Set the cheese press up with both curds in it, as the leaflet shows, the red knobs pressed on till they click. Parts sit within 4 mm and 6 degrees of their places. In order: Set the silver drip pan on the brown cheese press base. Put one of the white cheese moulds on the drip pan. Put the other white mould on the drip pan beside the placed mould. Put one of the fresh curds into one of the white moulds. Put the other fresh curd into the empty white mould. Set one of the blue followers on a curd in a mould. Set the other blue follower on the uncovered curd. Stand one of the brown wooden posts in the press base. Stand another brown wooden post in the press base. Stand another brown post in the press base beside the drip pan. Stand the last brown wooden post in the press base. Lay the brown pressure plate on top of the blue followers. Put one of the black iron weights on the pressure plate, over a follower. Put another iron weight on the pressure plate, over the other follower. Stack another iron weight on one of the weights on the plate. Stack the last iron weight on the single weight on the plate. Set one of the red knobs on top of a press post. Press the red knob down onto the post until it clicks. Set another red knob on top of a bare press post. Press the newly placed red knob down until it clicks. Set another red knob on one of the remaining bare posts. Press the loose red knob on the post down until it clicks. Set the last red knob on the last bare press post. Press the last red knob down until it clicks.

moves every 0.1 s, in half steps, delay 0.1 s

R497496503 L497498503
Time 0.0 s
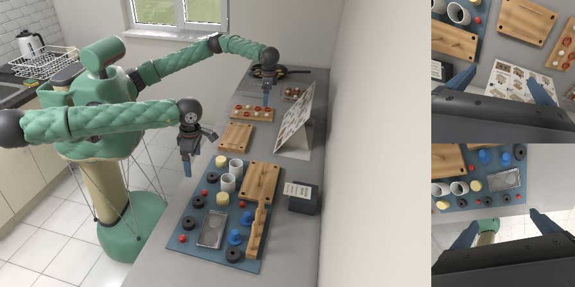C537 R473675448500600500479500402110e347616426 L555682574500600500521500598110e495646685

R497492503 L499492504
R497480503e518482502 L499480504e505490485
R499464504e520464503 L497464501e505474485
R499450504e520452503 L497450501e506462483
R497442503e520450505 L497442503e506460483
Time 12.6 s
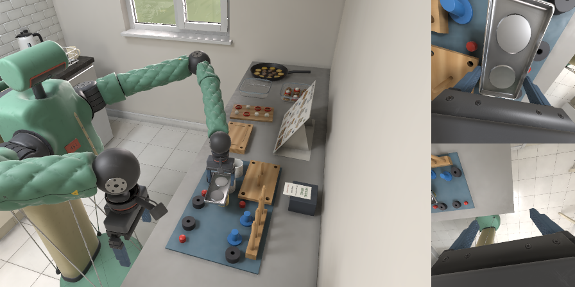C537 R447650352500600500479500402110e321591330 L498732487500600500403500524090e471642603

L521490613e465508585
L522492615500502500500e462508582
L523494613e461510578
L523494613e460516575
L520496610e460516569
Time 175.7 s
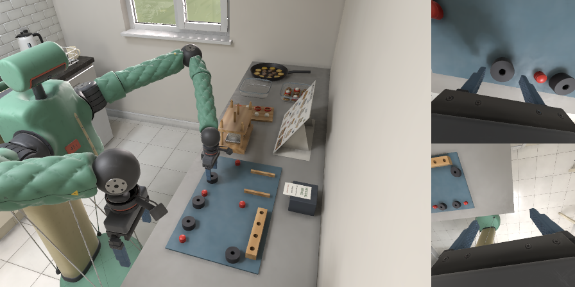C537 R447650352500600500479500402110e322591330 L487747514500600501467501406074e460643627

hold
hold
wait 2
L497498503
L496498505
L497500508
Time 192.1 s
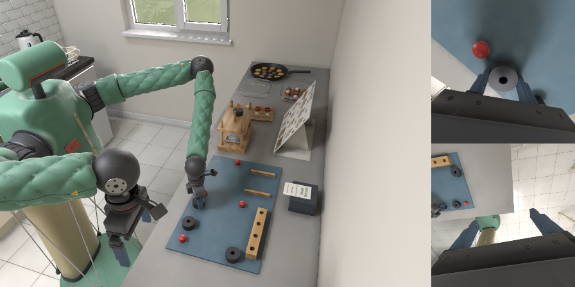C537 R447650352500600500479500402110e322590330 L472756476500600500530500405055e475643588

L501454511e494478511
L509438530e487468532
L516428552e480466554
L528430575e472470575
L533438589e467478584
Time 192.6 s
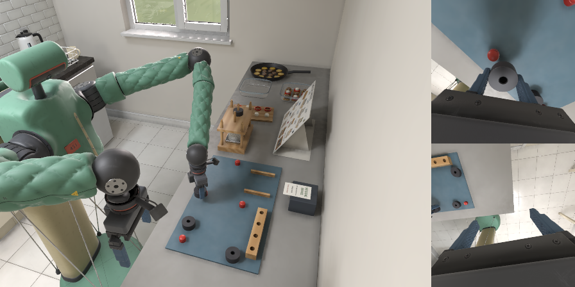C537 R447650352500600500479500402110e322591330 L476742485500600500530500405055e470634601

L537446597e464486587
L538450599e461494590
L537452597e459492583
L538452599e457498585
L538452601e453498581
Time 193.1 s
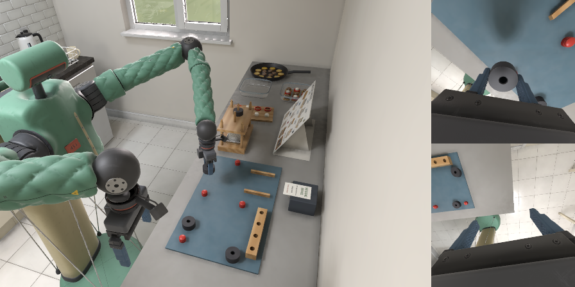C537 R448650352500600500479500402110e322591330 L485731507500600500530500405055e461631621

L537452603e451498576
L536454601e454504567
L538452599e452504568
L540452600e454508562
L539452602e453508558
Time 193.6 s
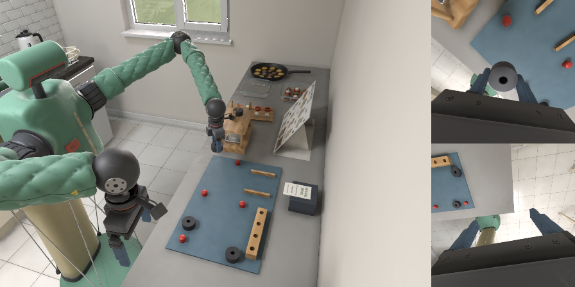C537 R447650352500600500479500402110e322591330 L495720533500600500530500405055e447631643

L538452601e455508552
L538454599e457508547
L537454597e461510542
L538452599e462510538
L536452599e466508533
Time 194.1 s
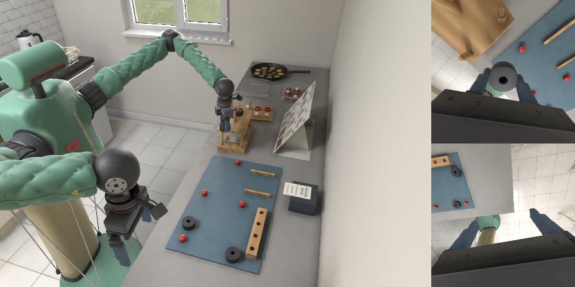C537 R447650352500600500479500402110e322591330 L505709559500600500530500405055e433633659

L537454597e470508528
L538454595e473508525
L536458592e479508518
L530470580e485506512
L523486563e494506506
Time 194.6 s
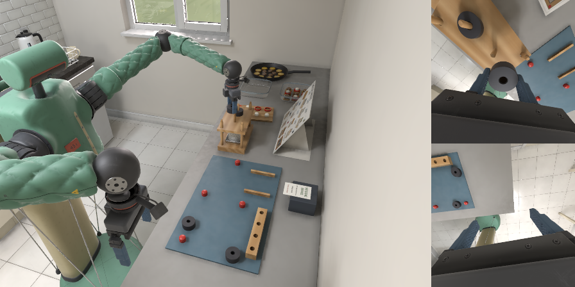C537 R448650352500600500479500402110e322591330 L515699584500600500531500405055e422636669

L514504539e502506501
L506516519e511502493
L501514504
L498506499
hold
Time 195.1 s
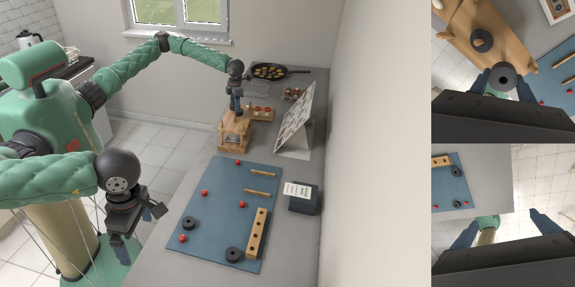C537 R448650352500600500479500402110e322591330 L518702591500600500531500405055e419638671

hold
hold
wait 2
L497494495
hold
hold
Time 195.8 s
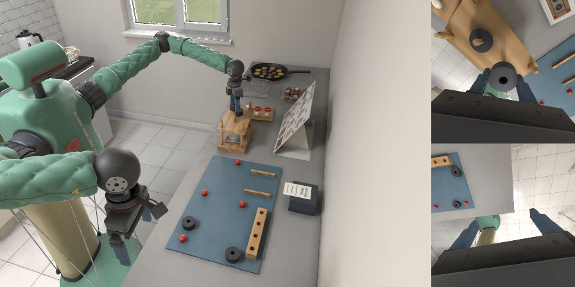C537 R448650352500600500479500402110e322591330 L518702591500600500531500405055e419638671

hold
L496496499
L498502499
L497510501
L497518501
L497528501
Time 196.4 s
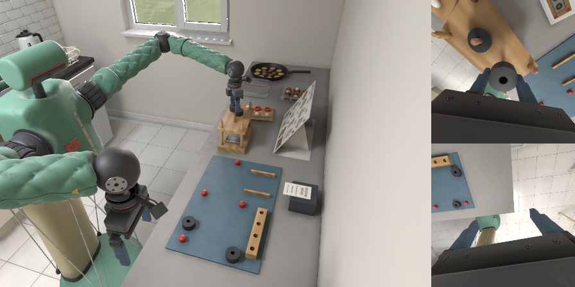C537 R448650352500600500479500402110e322591330 L518704591500600500531500405055e420638671

L497534501
L498546499
L498554499
L498548499
L498538499
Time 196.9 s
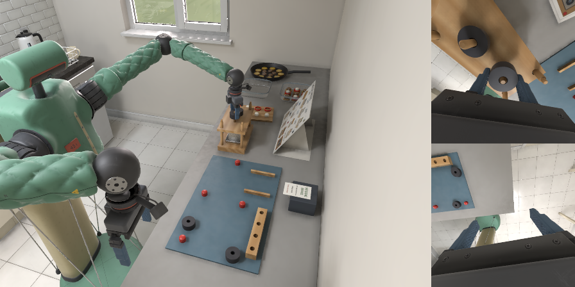C537 R448650352500600500479500402110e322591330 L518716591500600500530500405055e421642671

L496522499e515516492
L496508499e513516494
Le510512495
hold
L498496499
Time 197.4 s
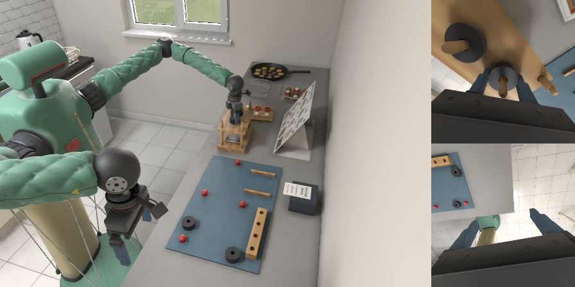C537 R447650352500600500479500402110e322591330 L518722591500600500530500405055e422646671

hold
L498498499500500500512
hold
hold
hold
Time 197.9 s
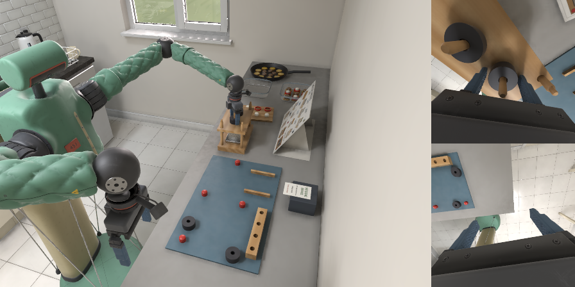C537 R447650352500600500479500402110e322591330 L518722591500600500530500405067e422646671

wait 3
L497494501
L497488501
L498474499
L496456499
L496432494
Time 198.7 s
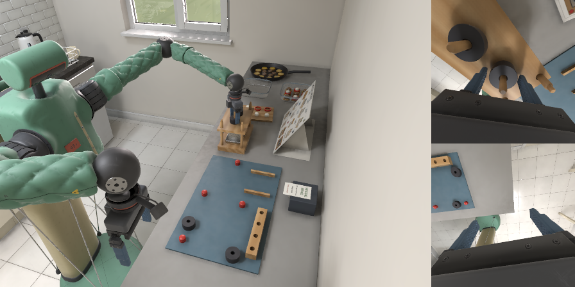C537 R448650352500600500479500402110e322591330 L518719591500600500530500405067e422646671

L492416487e505472491
L484416465e514466484
L476426441e523464476
L467456417e534470469
L461482402e543476462
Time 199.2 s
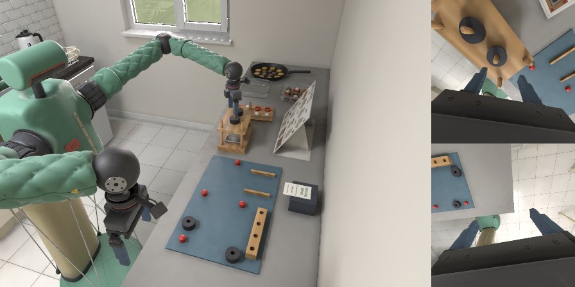C537 R447650352500600500479500402110e322591330 L515701582500600500531500405067e422640670

L459508397e548482457
L459522397e551484454
L457528397e555486449
L456530399498500499503e557488445
L457530397e558488440
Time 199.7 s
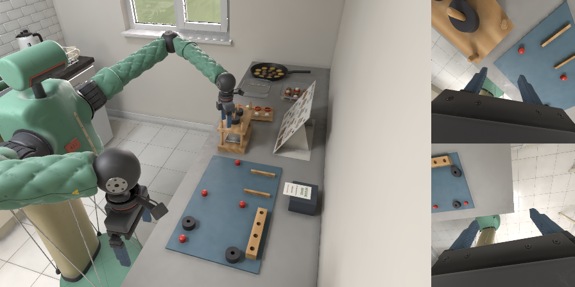C537 R448650352500600500479500402110e322591330 L505705556500600500531500405067e432635661

L457532395e564490431
L461532398e562490430
L460530400
L458530399
L458530399
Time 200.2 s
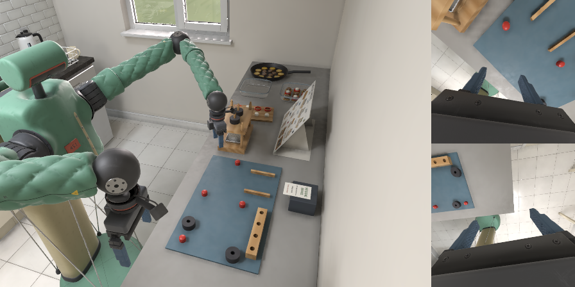C537 R448650352500600500479500402110e322591330 L495714529500600500531500405070e445632645

L457530397e563498407
L458530399e559498406
L459530402e555502405
L460532400e554504398
L460530400
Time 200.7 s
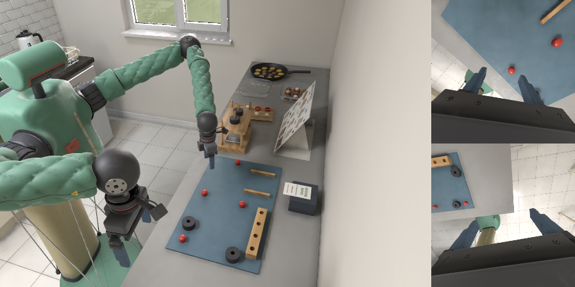C537 R447650352500600500479500402110e322591330 L484723502500600500531500405070e460630623

L459530402
L458532399
L458532399e541518385
L458530399500500500500e536516381
L459530397500500500503e532520380
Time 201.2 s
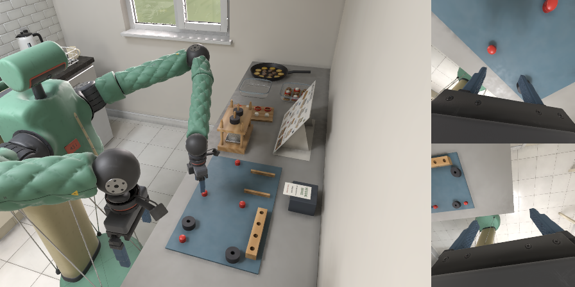C537 R448650352500600500479500402110e322591330 L474732475500600500531500405070e471632597

L460528400e526528384
L461530404e521530393
L465534416e516530398
L472538433
L482538460
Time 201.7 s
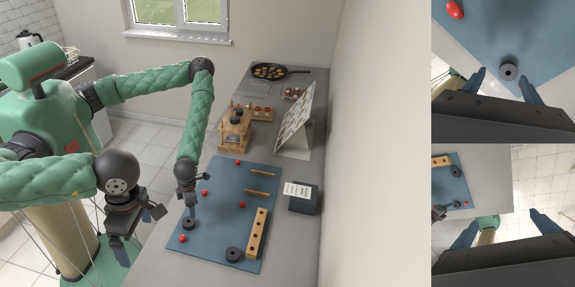C537 R447650352500600500479500402110e322590330 L465741451500600501531501405073e476636569

L491536484
L496524499
L497512503
hold
hold
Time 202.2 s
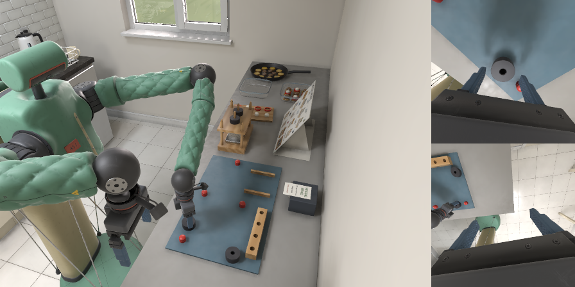C537 R447650352500600500479500402110e322590330 L463748447500600500531500405073e478642562

hold
L499498502
hold
hold
L499496504
L500498506
